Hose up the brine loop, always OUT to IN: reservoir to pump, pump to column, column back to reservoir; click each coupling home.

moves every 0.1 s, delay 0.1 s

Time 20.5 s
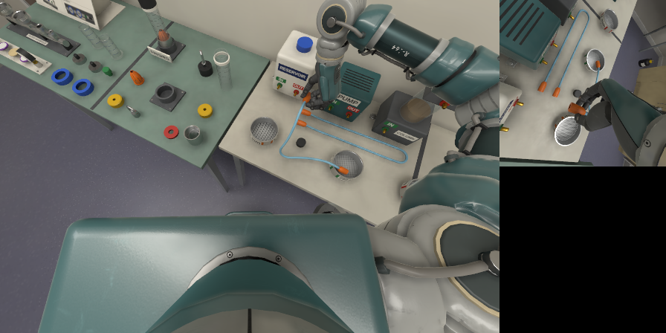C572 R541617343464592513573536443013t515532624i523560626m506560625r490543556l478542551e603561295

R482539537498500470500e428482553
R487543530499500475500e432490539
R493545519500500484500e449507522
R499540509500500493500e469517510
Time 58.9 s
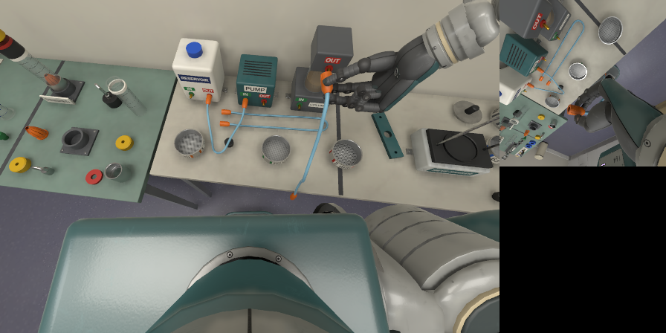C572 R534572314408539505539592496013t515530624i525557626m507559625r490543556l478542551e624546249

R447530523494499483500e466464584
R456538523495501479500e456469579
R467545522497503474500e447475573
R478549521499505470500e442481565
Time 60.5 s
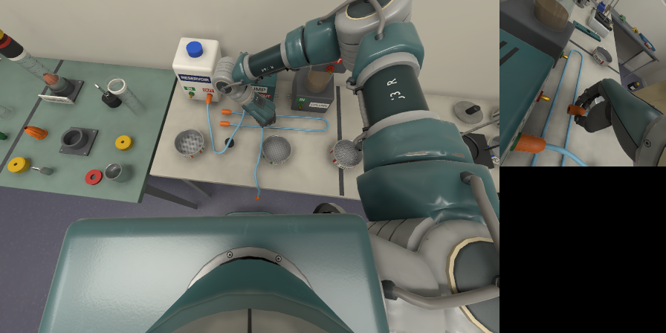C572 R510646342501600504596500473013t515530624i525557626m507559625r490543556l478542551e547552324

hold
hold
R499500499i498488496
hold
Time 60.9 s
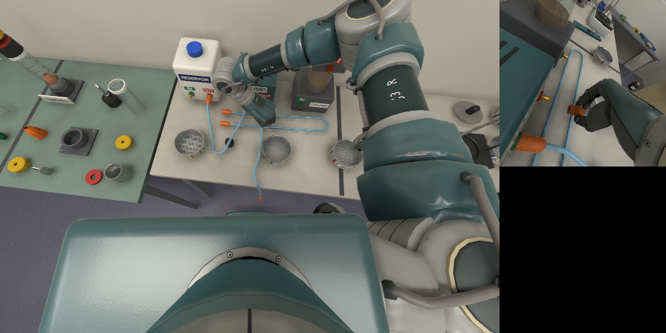C572 R510646342501600504596500473014t514529625i524557626m507559625r490543556l478542551e547552324

R500501499
hold
R500500500
hold
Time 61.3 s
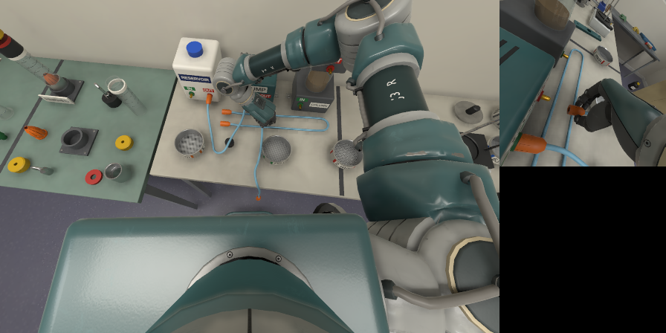C572 R510647342501600504596500473014t514529625i525557627m507559625r490543556l478542551e548553324

hold
hold
hold
hold
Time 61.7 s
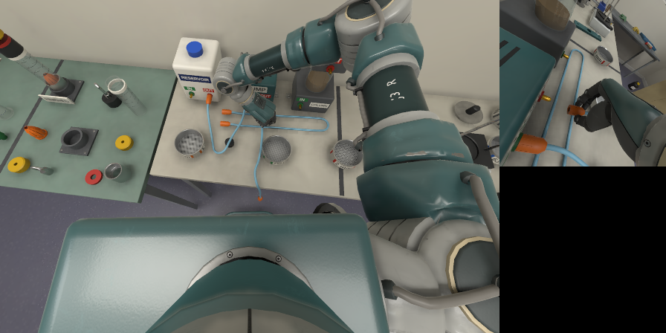C572 R510647343501600504596500473014t514529625i525557627m507559625r490543556l478542551e548553324

hold
hold
hold
hold
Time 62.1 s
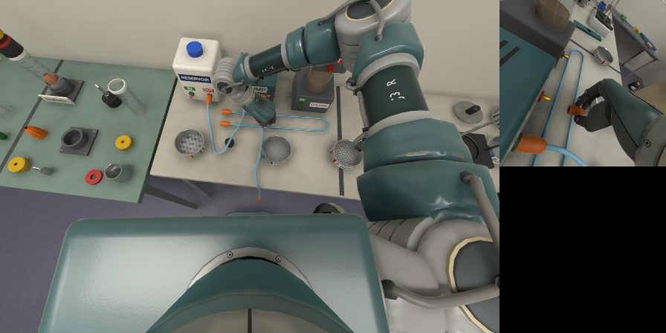C572 R510647343501600504596500473014t514529625i525557627m507559625r490543556l478542551e548553324

hold
hold
hold
hold
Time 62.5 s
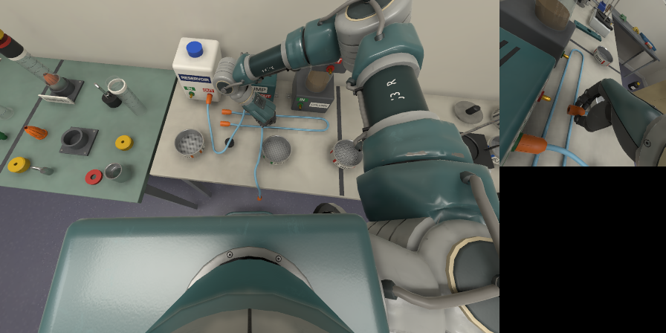C572 R510647343501600504596500473014t514529625i525557627m507559625r490543556l478542551e548553324

hold
hold
hold
hold
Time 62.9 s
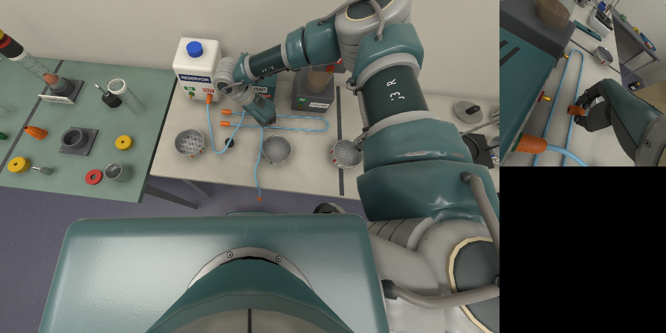C572 R510647343501600504596500473014t514529625i525557627m507559625r490543556l478542551e548553324

hold
hold
hold
hold
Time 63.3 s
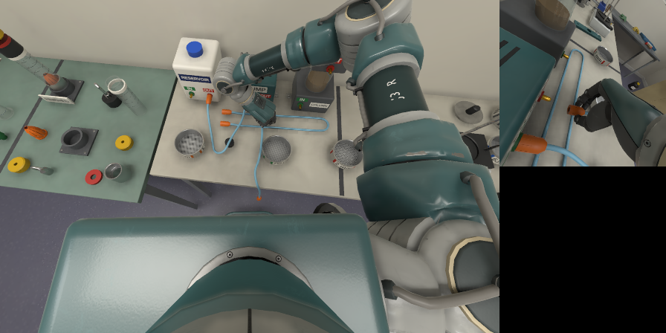C572 R510647343501600504596500473014t514529625i525557627m507559625r490543556l478542551e548553324

hold
hold
hold
hold
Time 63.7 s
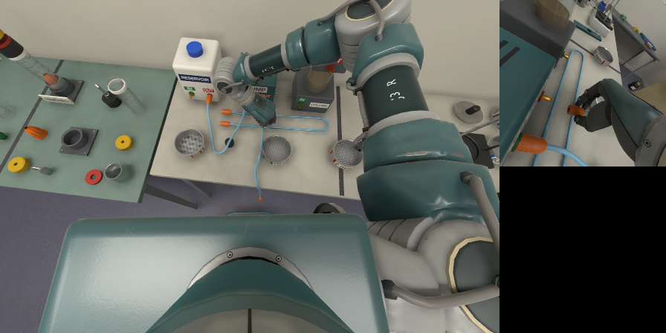C572 R510647343501600504596500473014t514529625i525557627m507559625r490543556l478542551e548553324

hold
hold
hold
hold
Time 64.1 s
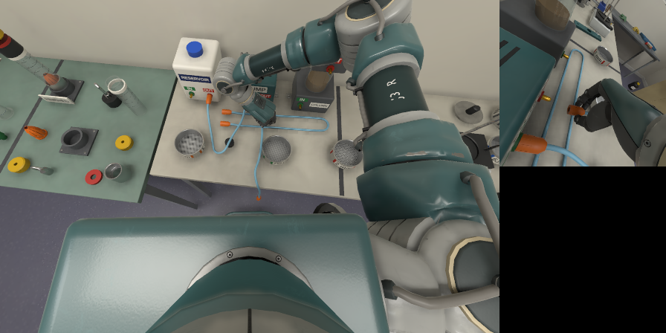C572 R510647343501600504596500473014t514529625i525557627m507559625r490543556l478542551e548553324

hold
hold
hold
hold
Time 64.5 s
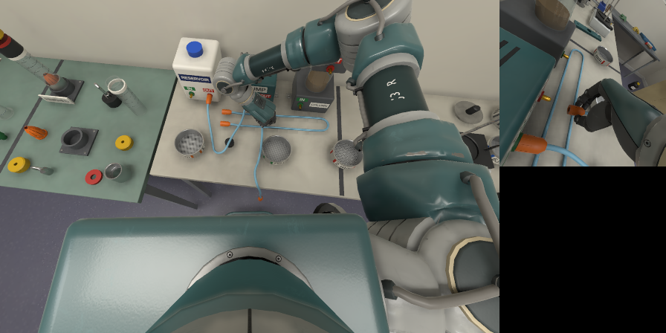C572 R510647343501600504596500473014t514529625i525557627m507559625r490543556l478542551e548553324

hold
hold
hold
hold
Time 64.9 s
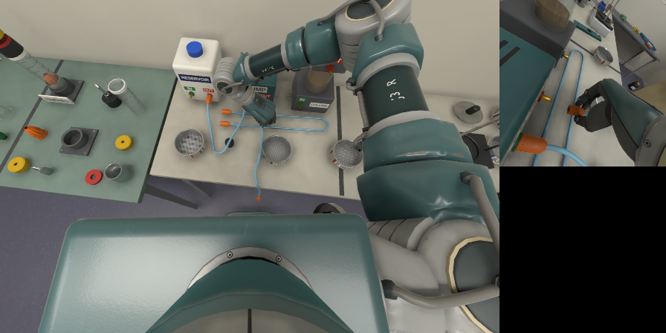C572 R510647343501600504596500473014t514529625i525557627m507559625r490543556l478542551e548553324

hold
hold
hold
hold
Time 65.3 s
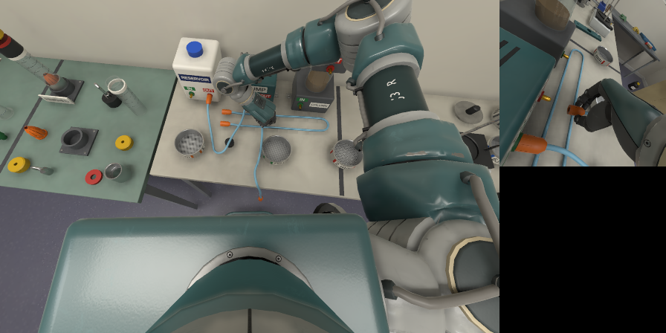C572 R510647343501600504596500473014t514529625i525557627m507559625r490543556l478542551e548553324

hold
hold
hold
R500500500t503523492i497487495m499489495
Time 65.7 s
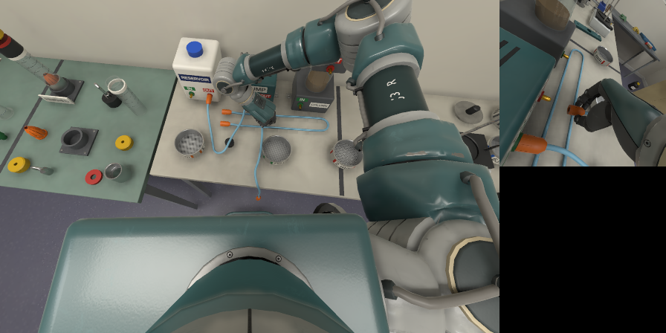C572 R510647343501600504596500473014t514529625i525557627m507559625r490543556l478542551e548553324

R500499502501501499500t503527490i496485494m499487494
R500499504501503499500t503528490
R499499505501503500500i496484494
R499499505502503500500
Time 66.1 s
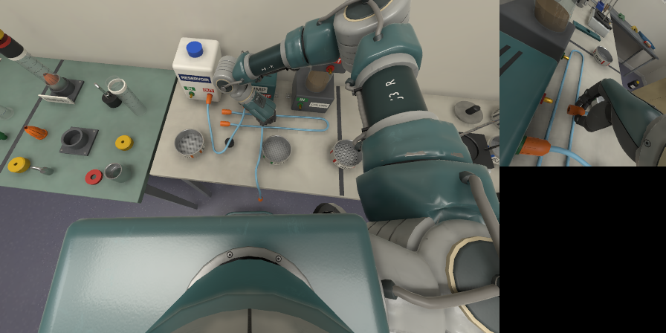C572 R511647344502600505596500470013t514530625i524557627m507559625r490543556l478542551e547553324

R500499505502503499500
R500499504
R499499503501502500500
R499499502
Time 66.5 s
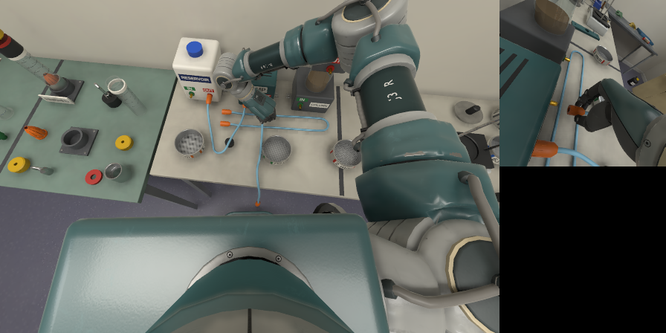C572 R511646347502600507594500467013t514530625i524557627m507559625r490543556l478542551e547553324

hold
hold
hold
hold
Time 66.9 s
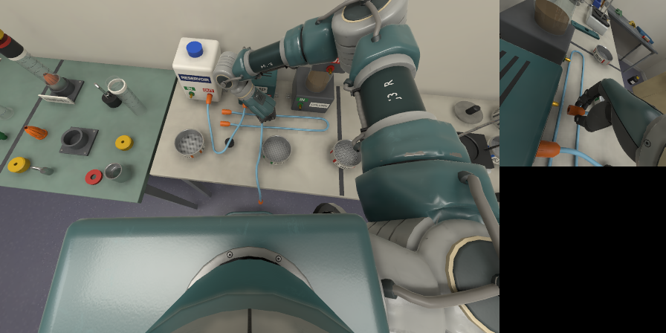C572 R511646347502600507594501466013t514530625i524557627m507559625r490543556l478542551e547553324

hold
R500499499
hold
hold
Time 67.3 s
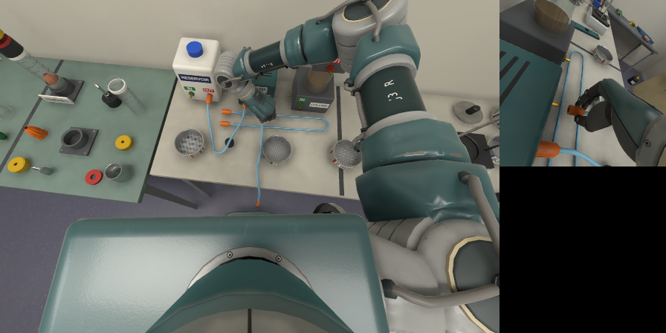C572 R511646347502600507594501466013t514530625i524557627m507559625r490543556l478542551e547553324

R499499499
hold
hold
hold
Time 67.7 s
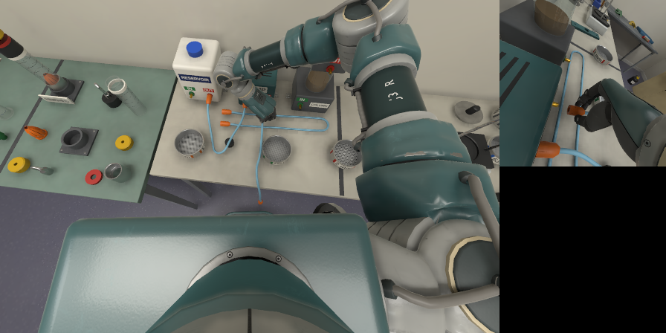C572 R511646347502600507594501466013t514530625i524557627m507559625r490543556l478542551e547553324

hold
hold
hold
hold
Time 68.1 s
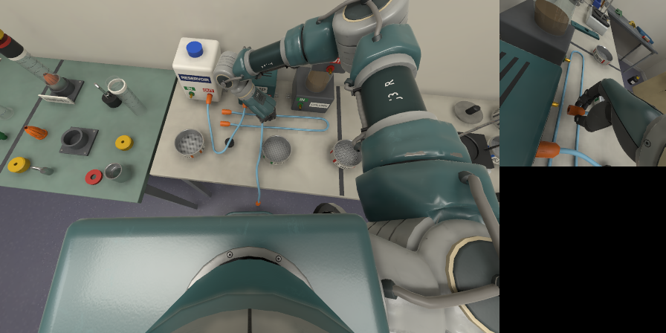C572 R511646347502600507594501466013t514530625i524557627m507559625r490543556l478542551e547553324

hold
hold
hold
hold
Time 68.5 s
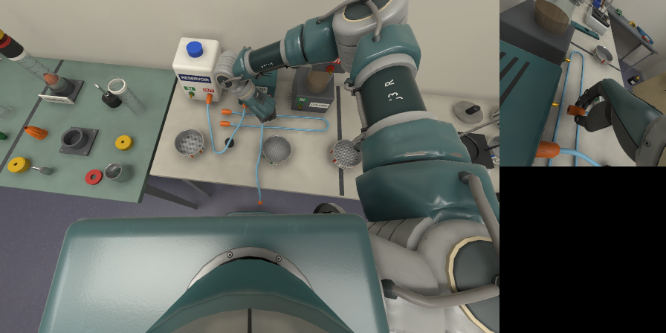C572 R511646347502600507594501466013t514530625i524557627m507559625r490543556l478542551e547553324

hold
hold
hold
hold
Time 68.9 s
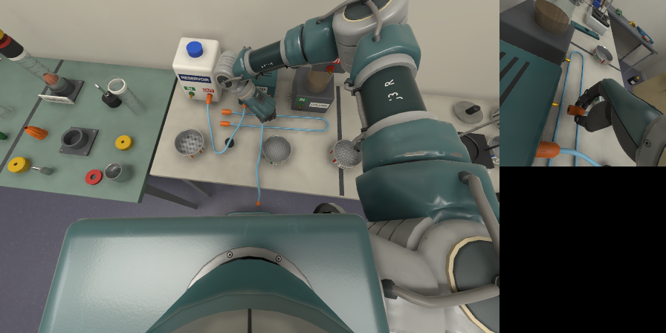C572 R511646347502600507594501466013t514530625i524557627m507559625r490543556l478542551e547553324

hold
hold
hold
hold
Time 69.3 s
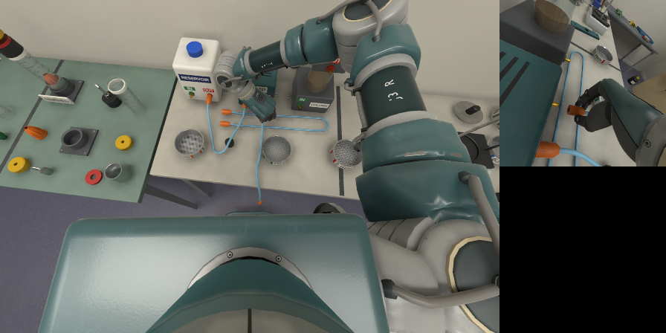C572 R511646347502600507594501466013t514530625i524557627m507559625r490543556l478542551e547553324

hold
hold
hold
hold
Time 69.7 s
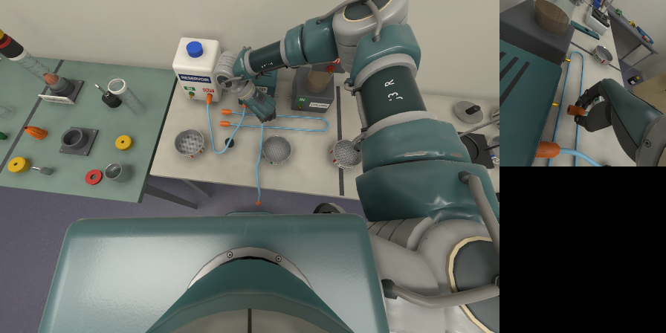C572 R511646347502600507594501466013t514530625i524557627m507559625r490543556l478542551e547553324

hold
hold
hold
hold
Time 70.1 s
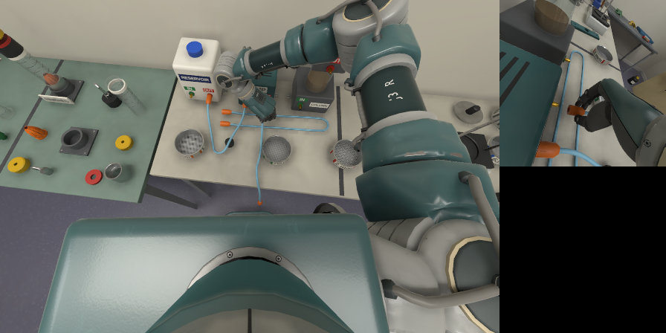C572 R511646347502600507594501466013t514530625i524557627m507559625r490543556l478542551e547553324

hold
hold
hold
hold
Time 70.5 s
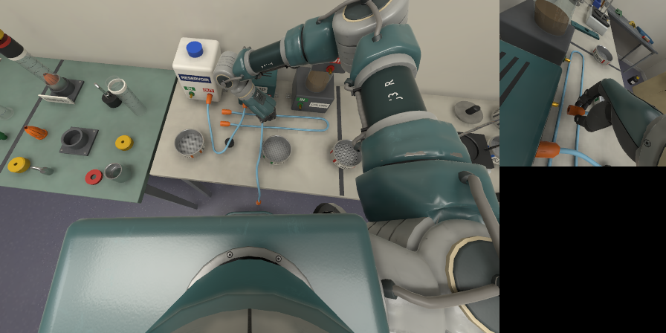C572 R511646347502600507594501466013t514530625i524557627m507559625r490543556l478542551e547553324

hold
hold
hold
hold
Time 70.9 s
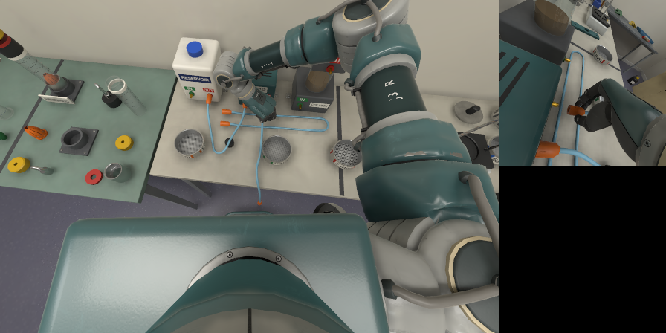C572 R511646347502600507594501466013t514530625i524557627m507559625r490543556l478542551e547553324

hold
hold
hold
hold
